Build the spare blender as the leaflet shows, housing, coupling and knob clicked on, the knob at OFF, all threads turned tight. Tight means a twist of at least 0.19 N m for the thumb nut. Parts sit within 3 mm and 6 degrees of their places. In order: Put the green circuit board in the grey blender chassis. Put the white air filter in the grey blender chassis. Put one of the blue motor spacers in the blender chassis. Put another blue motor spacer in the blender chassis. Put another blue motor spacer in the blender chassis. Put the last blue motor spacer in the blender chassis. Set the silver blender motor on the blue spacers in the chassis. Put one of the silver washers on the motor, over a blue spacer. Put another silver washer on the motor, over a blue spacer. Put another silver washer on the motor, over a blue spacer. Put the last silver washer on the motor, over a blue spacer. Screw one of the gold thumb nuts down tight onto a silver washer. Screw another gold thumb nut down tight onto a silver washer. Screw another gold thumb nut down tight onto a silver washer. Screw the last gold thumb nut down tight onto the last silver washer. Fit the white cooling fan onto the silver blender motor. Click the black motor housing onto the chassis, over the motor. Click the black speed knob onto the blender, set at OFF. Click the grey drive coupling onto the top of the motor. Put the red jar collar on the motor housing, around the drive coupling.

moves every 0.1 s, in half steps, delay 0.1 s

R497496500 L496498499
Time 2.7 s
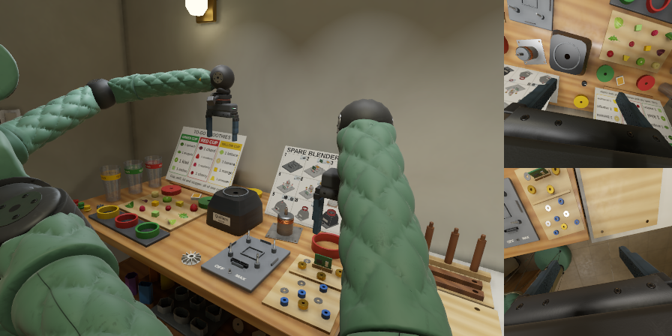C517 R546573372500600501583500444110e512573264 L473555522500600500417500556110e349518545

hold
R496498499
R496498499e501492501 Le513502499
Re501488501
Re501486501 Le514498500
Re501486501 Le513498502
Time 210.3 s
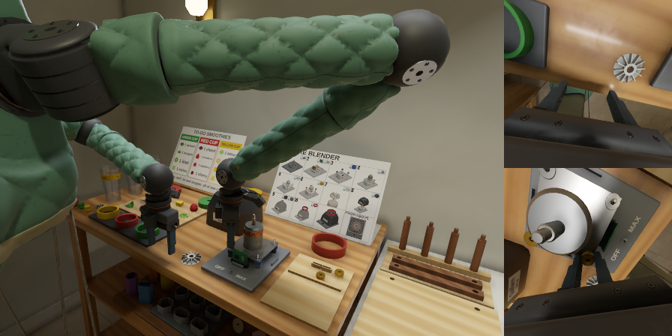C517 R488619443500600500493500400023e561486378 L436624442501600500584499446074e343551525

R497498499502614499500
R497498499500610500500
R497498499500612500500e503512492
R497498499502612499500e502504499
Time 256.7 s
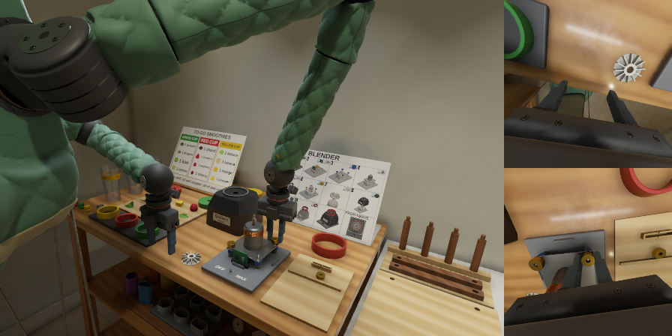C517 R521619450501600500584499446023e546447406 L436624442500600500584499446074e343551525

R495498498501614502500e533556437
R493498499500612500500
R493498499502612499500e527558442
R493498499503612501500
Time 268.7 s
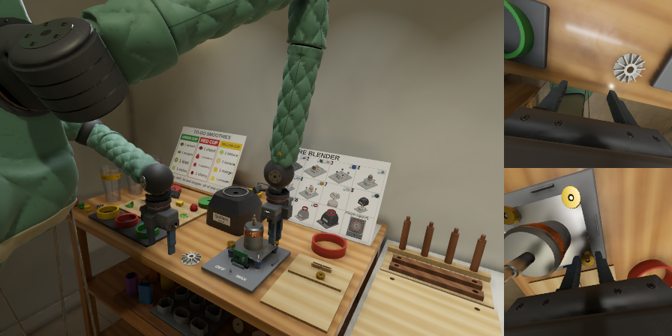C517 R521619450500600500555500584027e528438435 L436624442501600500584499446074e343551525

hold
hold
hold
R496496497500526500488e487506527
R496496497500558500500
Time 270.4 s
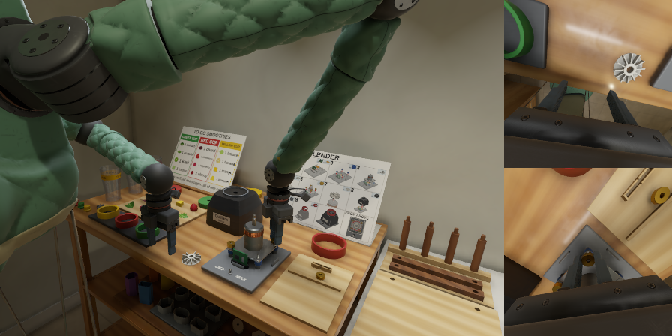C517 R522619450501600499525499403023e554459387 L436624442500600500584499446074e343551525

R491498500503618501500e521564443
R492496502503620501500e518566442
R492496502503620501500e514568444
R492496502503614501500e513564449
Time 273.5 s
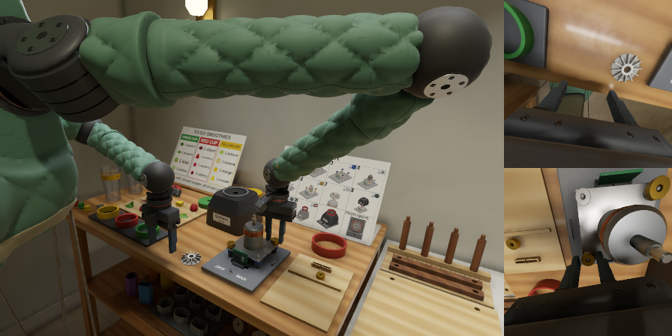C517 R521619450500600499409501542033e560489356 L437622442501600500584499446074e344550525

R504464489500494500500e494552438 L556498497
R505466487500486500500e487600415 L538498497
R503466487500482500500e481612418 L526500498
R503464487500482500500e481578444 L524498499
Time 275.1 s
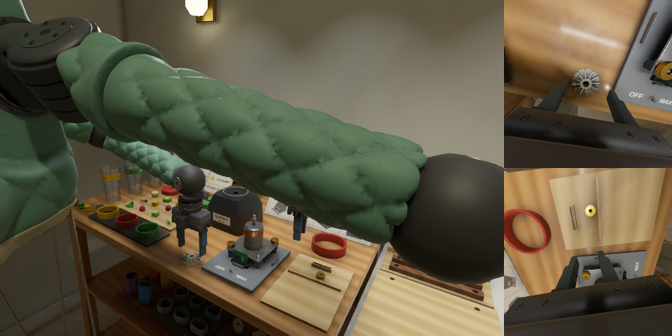C517 R537606435500600500465500407036e543529310 L459624442500600500584499446074e360552519

R531498469500400500500
R531504469500400500500
R531512469499402498500e497484490
R528528471499410498500e496498491
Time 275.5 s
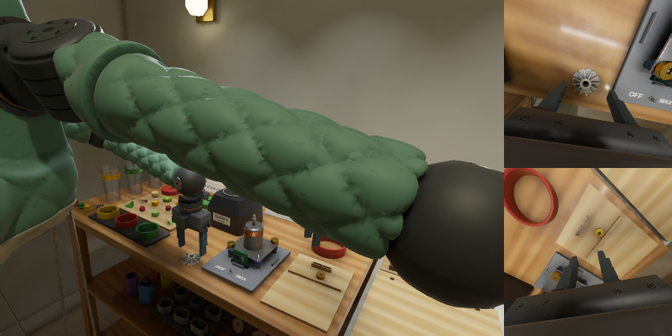C517 R545606428500600501537501407036e540529303 L459624442500600500584499446074e360552519

R523544475500426500500e485536492
R514552484500448500500e480562496
R506550490499472498500e484558504
R500540496e491544509
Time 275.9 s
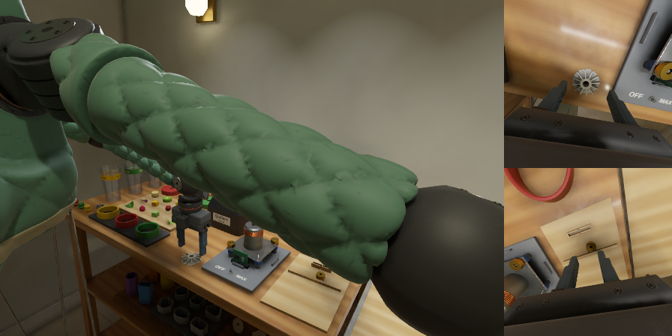C517 R550615423499600500579501439036e536535300 L459624442501600500584499446074e360551519

R499524498500498500500
R497510499
hold
hold
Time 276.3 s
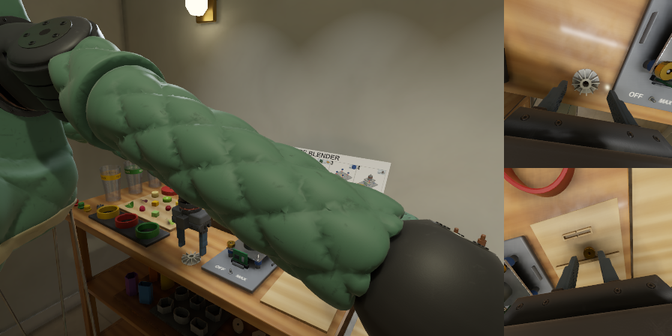C517 R551622423500600500582500443036e534541300 L459624442500600500584499446074e359551519

hold
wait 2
R498496501
hold
hold
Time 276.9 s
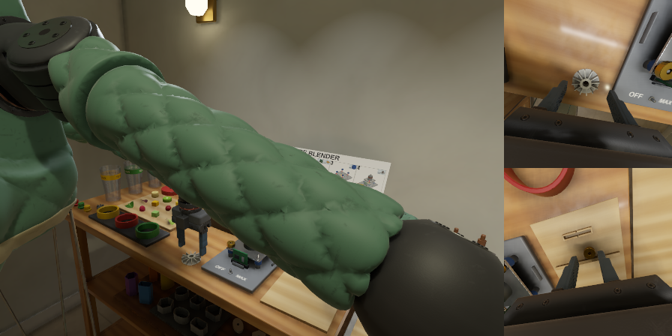C517 R551622423500600500582500443036e534541300 L459624442500600500584499446074e360551519

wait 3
R497496499
hold
hold
R498506496500498500500
R499516494500496500500
R498524492502496499500
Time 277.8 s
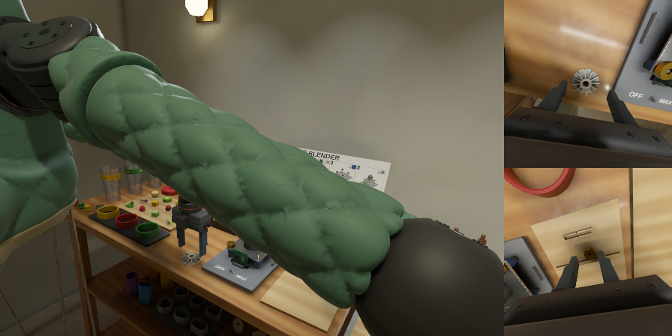C517 R551623423500600500583500444036e534541300 L459624442500600500584499446074e360551519

R497528495
R498522496499498498500
R497512499
R497504499500500500500
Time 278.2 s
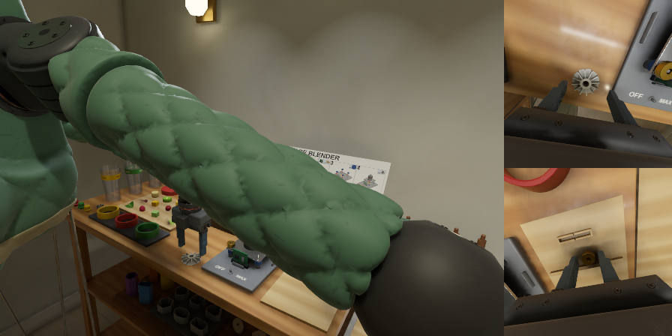C517 R551628422500600500584500446036e534541301 L459624442500600500584499446074e360551519

hold
hold
R496496497500500500482
hold
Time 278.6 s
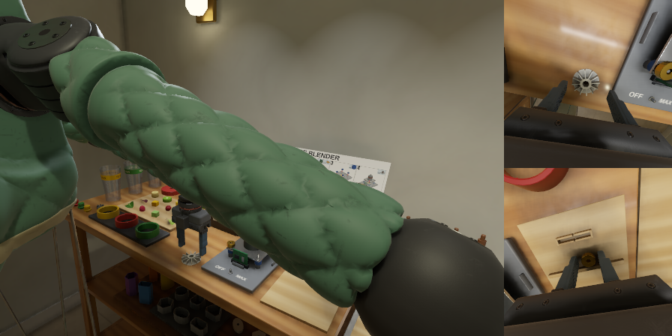C517 R551629422500600500584500446036e534542301 L459624442500600500584499446074e360551519

hold
hold
hold
hold
R497482499500500500494
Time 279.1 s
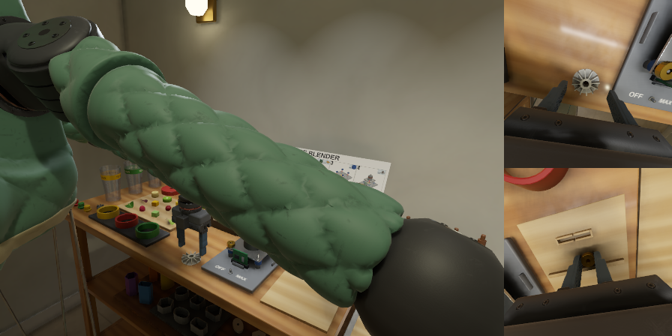C517 R551629422500600500584500446023e534541301 L459624442500600500584499446074e360551519

R493464499500498500500
R470448503500492500500
R444442508500484500500
R415448513500474500500
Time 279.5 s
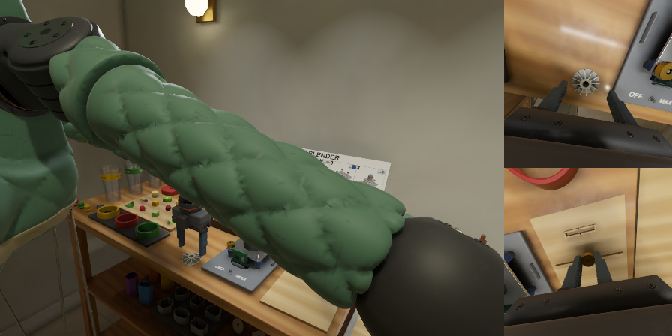C517 R547622423500600500586500449023e534541300 L459624442500600500584499446074e360551519

R399462517500470500500
R389470519500468500500
R389472519500466500500
R400474514500470500500
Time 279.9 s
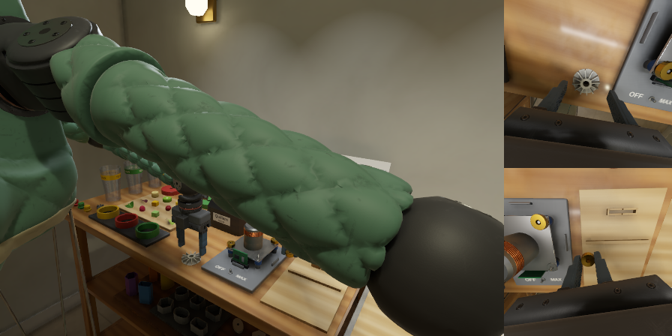C517 R527615427501600500595499469023e537537302 L459624442501600500584499446074e359551519

R411478513501474502500
R429490511501480502500
R449504505500484500500
R471512501
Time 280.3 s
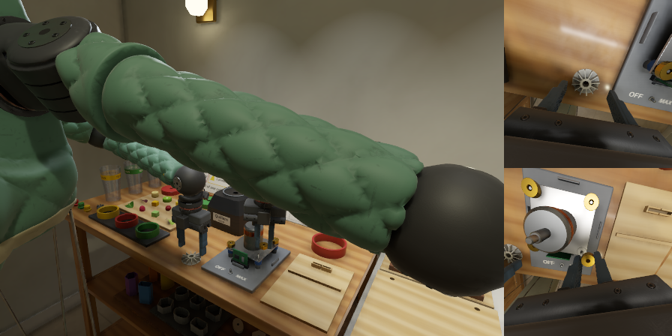C517 R510612430501600500599500486023e543532310 L459624442500600500584499446074e360551519

R488512499
R497506499
hold
R497498499
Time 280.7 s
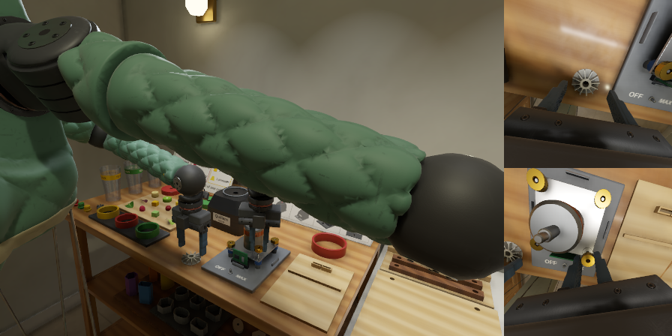C517 R508615430500600500599500488023e545530313 L459624442500600500584499446074e360551519

hold
hold
hold
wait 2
R498498496
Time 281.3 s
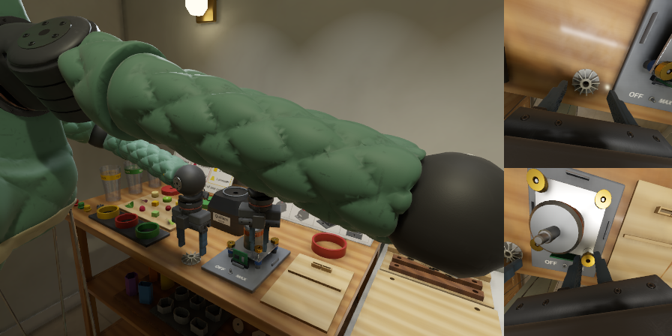C517 R508615430501600500599499488023e545530314 L459624442500600500584499446074e360551519

R498502496
R496504497
R496506497
R497506499
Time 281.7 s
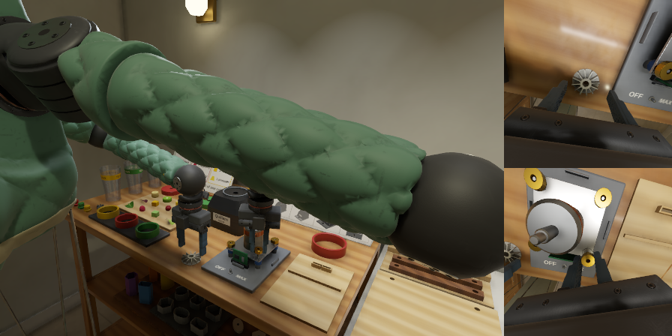C517 R508616430501600500599499488023e545530314 L459624442500600500584499446074e360551519

R497508499
R496506497
R496506497
R496504497
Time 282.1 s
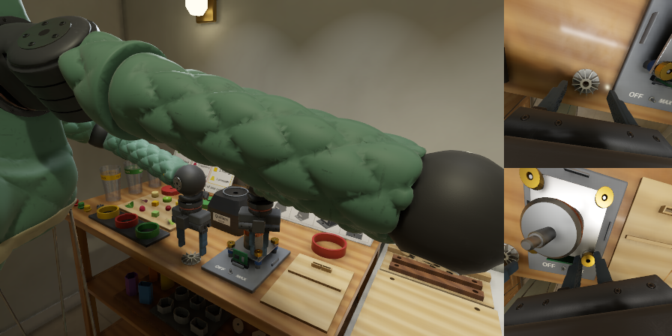C517 R508618430501600501599499488023e546529314 L459624442500600500584499446074e360551519

R498500496498498501500
R496496497500500500500
hold
hold
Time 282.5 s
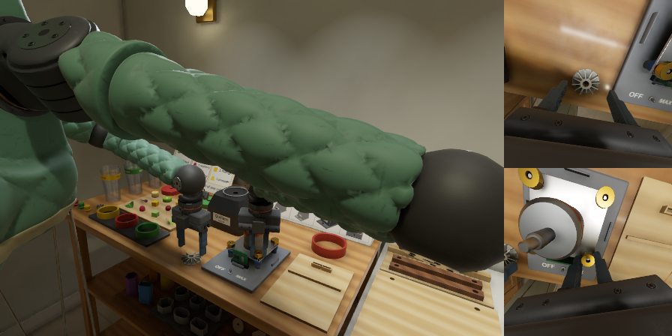C517 R508618430500600500599500488023e546529315 L459624442500600500584499446074e360551519

hold
hold
hold
R498496496500524500500
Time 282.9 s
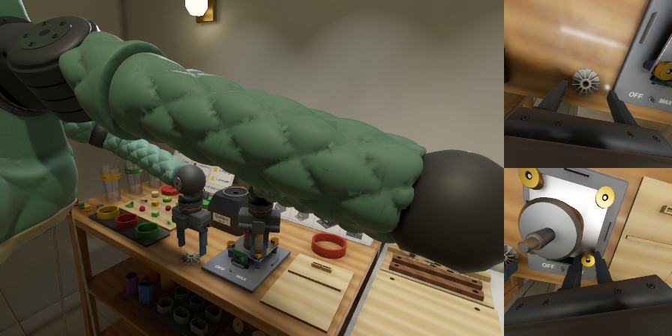C517 R508618430500600500599500488023e546529315 L459624442500600500584499446074e360551519

R498496496500554500500
R498496496498584501500
R498496496500604500500
R498496496500612500500
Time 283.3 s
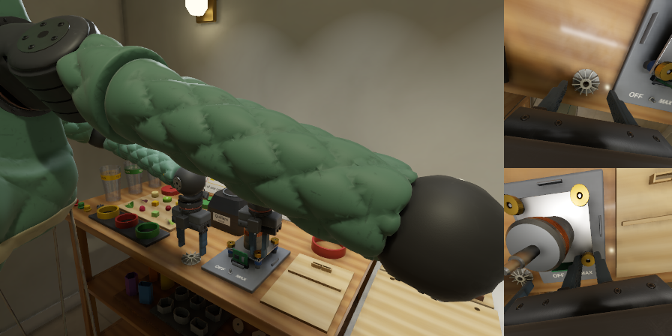C517 R508618430500600500585500447023e543535312 L459624442501600500584499446074e360551519

R498496496500616500500
R498496496500616500500e446596482
R498496496500614500500
R496496497500616500500e432608494
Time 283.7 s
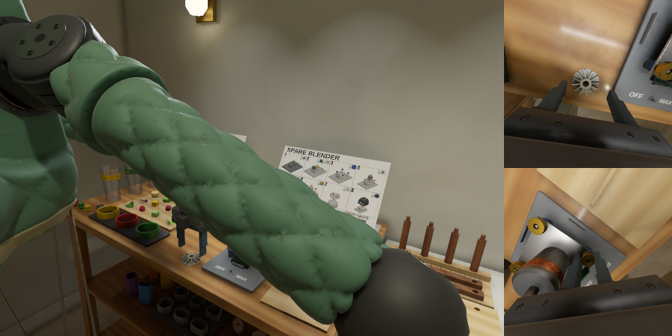C517 R508619430500600500517500401023e533553307 L459624442500600500584499446074e360551519

R497496499500614500500
R497496499500618500500e420612506
R497496499500618500500
R497496499500616500500e409610519
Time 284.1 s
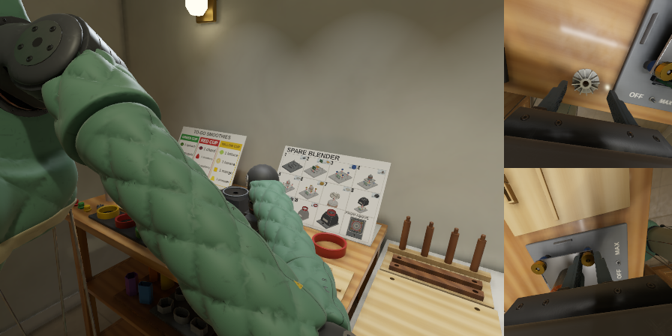C517 R508619429500600499438499422023e518575305 L459624442500600500584499446074e360551519

R496496500500614500500e404610527
R496496500500614500500e397610535
R496496500502614499500
R496496500502616499500
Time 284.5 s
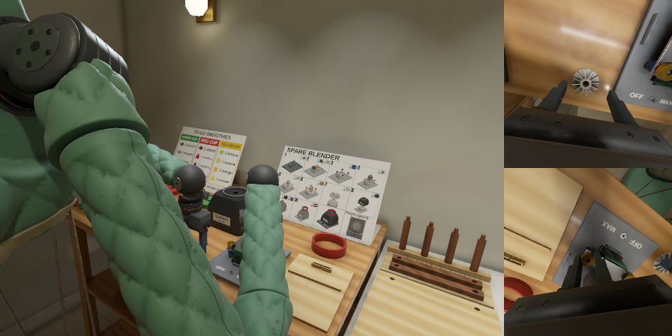C517 R508619429499600498400499494023e498597309 L459624442500600500584499446074e360551519

R496498500502614499500e439556535
R496498500502616499500e476524519
R496498500500616500500e497506508
R496498500500618500500e501502506
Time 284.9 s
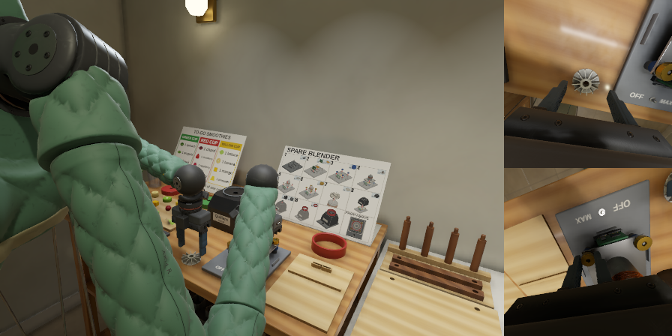C517 R508619429499600499428500570023e483609315 L459624442501600500584499446074e360552519

R496498500500616500500e501502506
R496498500500614500500e501504506
R496498500500612500500e503504505
R496498500500614500500e503502505
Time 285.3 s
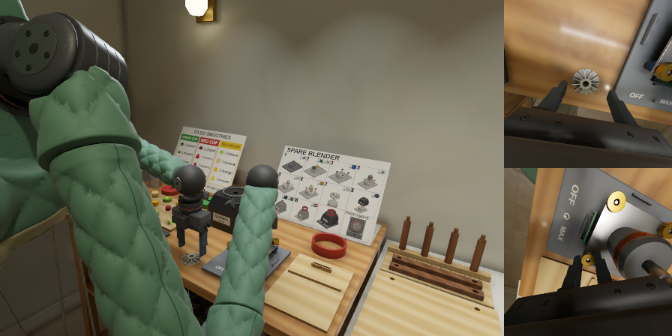C517 R508619429499600500504500600023e482610315 L459624442500600500584499446074e360551519

R496498500500612500500e506500504
R496498500500594500500e521486496
R496498500500566500510e539472489
R496498500500514500507e556458481
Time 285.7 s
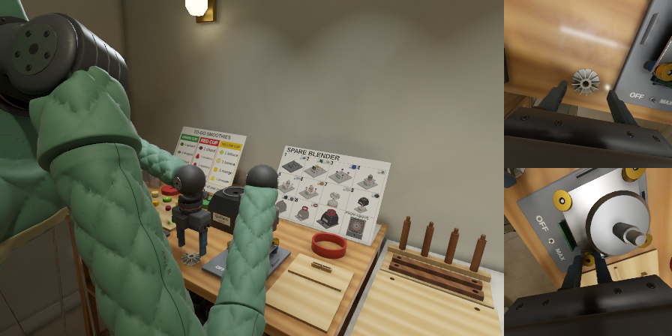C517 R508619430499600500570500571023e483609315 L459624442500600500584499446074e360552519

R495498498500462500500
R496496497500418500500
R499496498500392500500
R501496497500380500500
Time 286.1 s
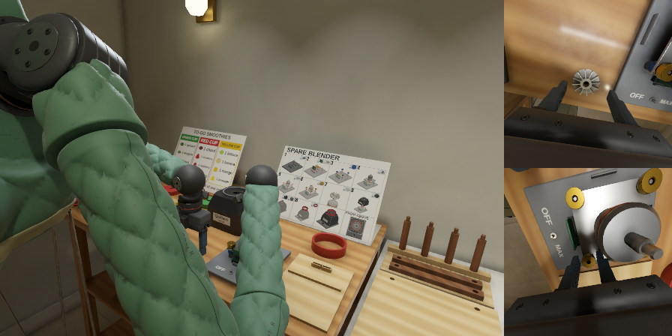C517 R507619430500600500542500591030e496598309 L459624442501600500584499446074e360552519

R499496498501380502500
R497496499501380502500
R497496499501380502500
R496496497501382502500
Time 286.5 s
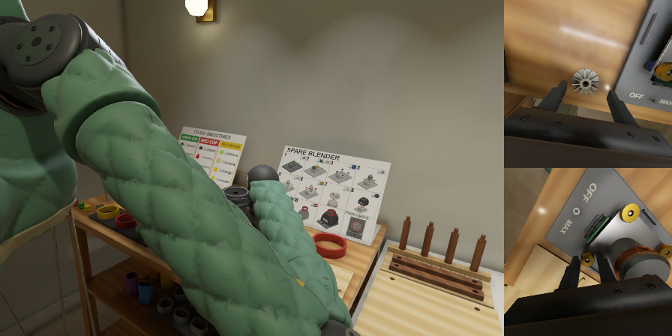C517 R508619430499600499458500591030e518574305 L459624442500600500584499446074e360552519

R497496499503382501500
R497496499503380501500
R496496497501382502500
R498496496500382500500
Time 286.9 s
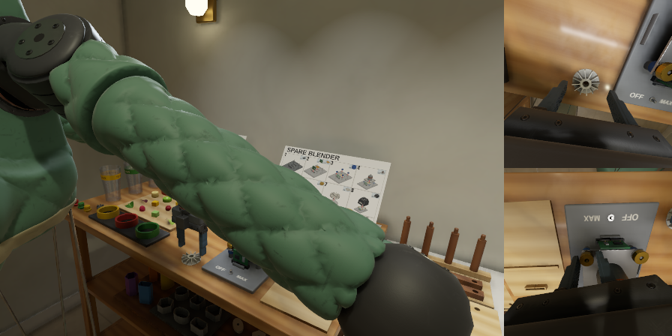C517 R508619430499600499404499527030e534552307 L459624442500600500584499446074e360551519

R499496498500380500500
R499496498502380499500
R497496499501378502500
R496496497501382502500e531434536
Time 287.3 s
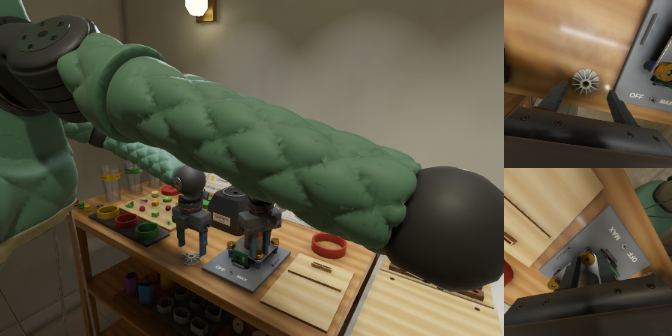C517 R508619429500600499418499443030e544533313 L459624442500600500584499446074e360551519

R497496499500382500500
R497496499500382500500
R497496499500380500500
R498496496501386502500e512468521
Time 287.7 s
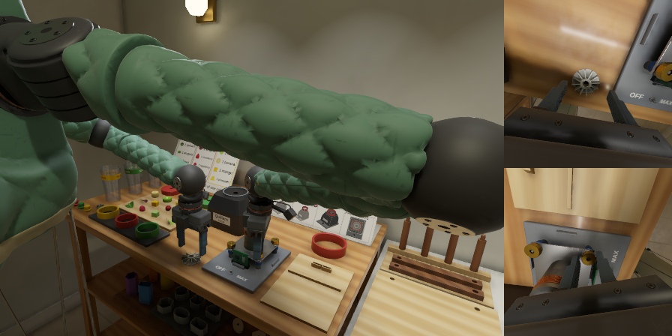C517 R508619430500600499490499401030e549522319 L459624442500600500584499446074e360551519

R498496496501386502500
R497496499500384500500
R497498499502384499500
R497498499502386499500e509480518
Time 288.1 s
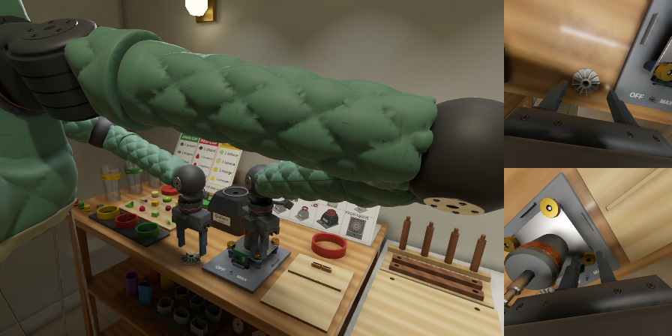C517 R508619430500600500567500426030e551517321 L459624442500600500584499446074e360551519

R496496497500390500497
R497496499500402500500e504496509
R499496498500418500500e495520494
R499496498500448500500e494524492
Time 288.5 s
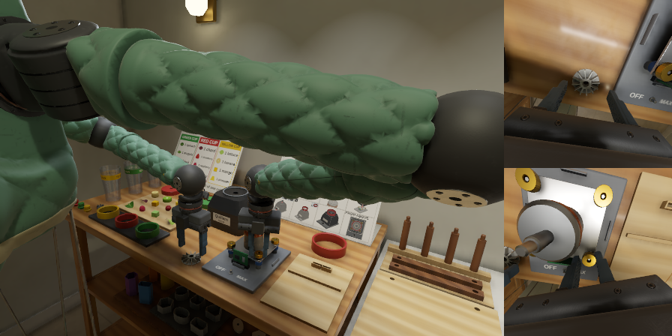C517 R508619430500600500600500491027e551515322 L459624442500600500584499446074e360551519

hold
R496498497500496500500
hold
hold
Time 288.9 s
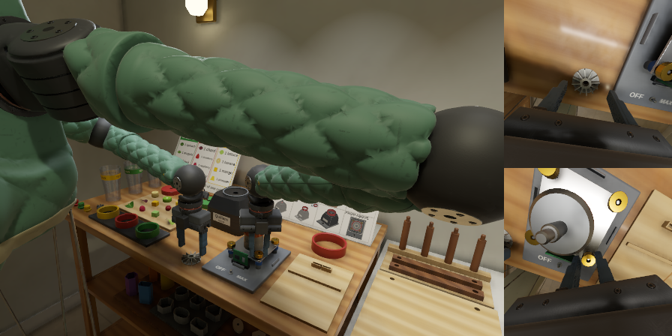C517 R508619430500600500600500507027e550519319 L459624442500600500584499446074e360551519

hold
R497496499500526500491
R497496499500556500500
R498496496500586500500
